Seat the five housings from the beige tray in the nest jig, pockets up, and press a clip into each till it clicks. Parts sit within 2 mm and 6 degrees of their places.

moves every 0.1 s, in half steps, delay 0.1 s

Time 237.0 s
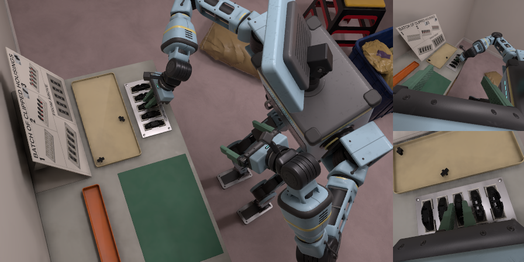C563 R502871459451586483466500594026e536809543 L565765379446554564576498565110e625798310

hold
hold
R498498500
R498490500
R498484500
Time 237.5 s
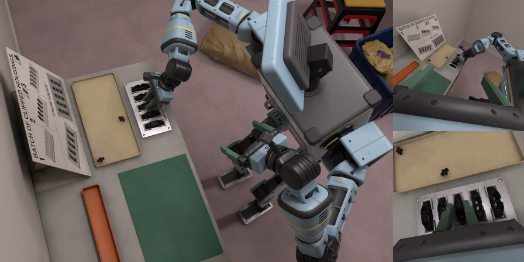C563 R502871459451586483466500594025e536809543 L565765379446554564576498565110e625798310

R500488500
hold
hold
R500500500500500500475
hold
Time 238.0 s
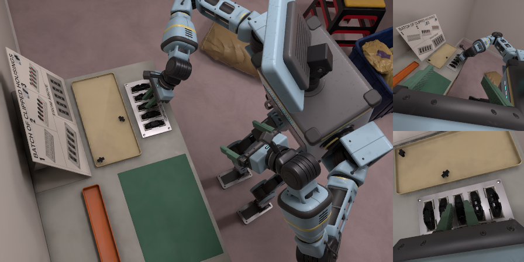C563 R502869459451586483466500594025e536809544 L565765379446554564576498565110e625798310

hold
hold
hold
R500508500
